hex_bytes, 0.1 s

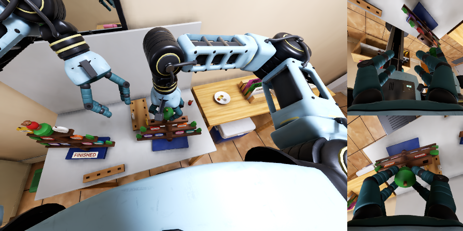R -22 354 214, -1 100 1, -99 -1 16, 24, tips 19 -20 130, 19 20 130, -19 21 130, -19 -21 130. L -164 269 190, 29 91 -31, 73 0 68, 43, tips 19 29 131, 19 -30 131, -19 -30 131, -19 29 131. Base. Head -14 60. Camera 659, 0 87 50, 100 0 0

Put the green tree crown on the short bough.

7FF7FB820800800800EC48008008008008008008008008008008008008008008008008008009DB800800800800800800800800800800800800800800800800800
